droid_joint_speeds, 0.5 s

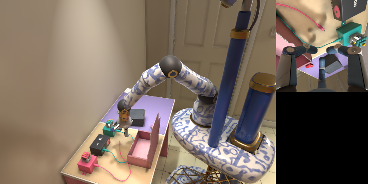R joints -72 45 -29 106 4 30 77, 420 316 113, 27 -14 -95, 83 -46 31, 26, tips 0 -21 133, 18 10 132, -18 11 132. Torso joints 573. Base. Camera -244 846 892, 61 -61 -51, -73 -69 -4

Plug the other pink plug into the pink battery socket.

[0.00, 0.00, 0.00, 0.00, 0.00, 0.00, 0.00, 0.90, 0.000, 0.046, -0.011, 0.000, 0.000, 0.000, 0.000, 0.000, 0.000, 0.000, 0.000, 0.000, 0.000]
